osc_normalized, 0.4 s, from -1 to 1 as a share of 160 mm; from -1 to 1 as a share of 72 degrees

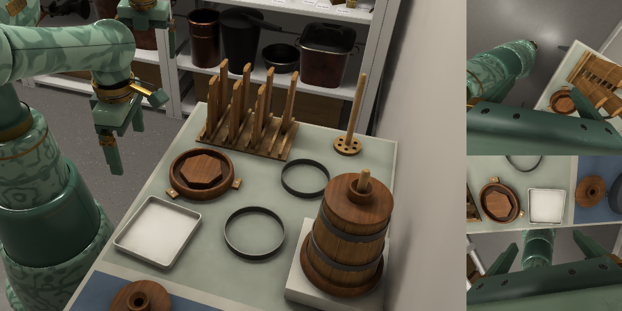R 382 -152 231, 0 0 -100, 0 -100 0, 110. L 311 194 226, -4 -1 -100, 100 8 -4, 110. Base. Camera 682 -730 796, -12 71 -69, 99 17 0

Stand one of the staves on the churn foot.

[0.000, 0.000, 0.000, 0.000, 0.000, 0.000, -1.00, 0.000, 0.000, 0.000, 0.000, 0.000, 0.000, -1.00, 0.327, 0.163, -0.074]
